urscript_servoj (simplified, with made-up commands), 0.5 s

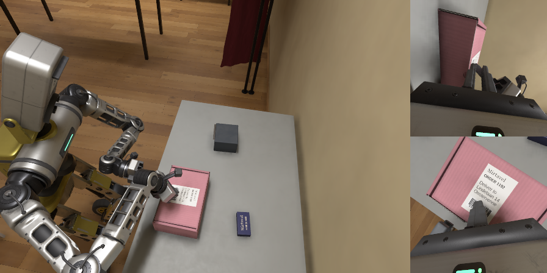R joints 85 39 -86 112 -111 70 39, 473 -70 94, 37 27 -89, 59 -81 0, 0. L joints 38 16 -83 126 -36 -93 -20, 407 -25 107, 97 -16 -20, 20 -4 98, 14. Torso joints 319. Base. Camera 568 -524 977, 1 64 -77, 100 2 3
right: servoj([1.4785, 0.6869, -1.5092, 1.9625, -1.9328, 1.2257, 0.6862])
right: rq_move(255)
left: servoj([0.6690, 0.2722, -1.4430, 2.2033, -0.6205, -1.6267, -0.3489])
left: rq_move(223)
set_torso([0.319])
set_base([0.000, 0.000, 0.0000])

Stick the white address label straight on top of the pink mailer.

right: servoj([1.5091, 0.6841, -1.4872, 1.9626, -1.8913, 1.2573, 0.6800])
right: rq_move(209)
left: servoj([0.6966, 0.3100, -1.4238, 2.2557, -0.5805, -1.6405, -0.3612])
left: rq_move(151)
set_torso([0.322])
set_base([0.000, 0.000, -0.0003])
